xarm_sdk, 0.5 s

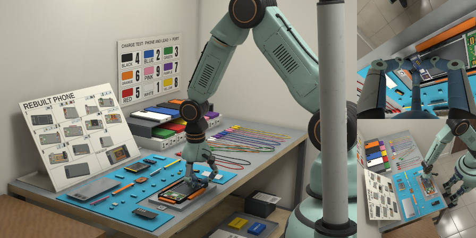R 402 -38 14, -3 -9 -100, 86 51 -7, 18, tips 0 -17 132, 17 10 133, -14 7 132. Base. Camera -320 1192 614, 53 -81 -26, -84 -55 1
arm.set_servo_cartesian([401.7, -37.7, 14.1, -176.1, 3.5, 120.9])
arm.set_gripper_position(110)
arm.move_thumb(0.0, -16.7, 132.2)
arm.move_index(16.6, 9.5, 132.5)
arm.move_middle(-14.1, 7.0, 131.9)
base.move(0.0, 0.0, 0.0)

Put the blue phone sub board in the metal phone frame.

arm.set_servo_cartesian([403.0, -37.1, 14.1, -176.1, 3.5, 120.9])
arm.set_gripper_position(139)
arm.move_thumb(0.0, -19.7, 132.3)
arm.move_index(19.5, 11.0, 132.6)
arm.move_middle(-17.1, 8.4, 131.9)
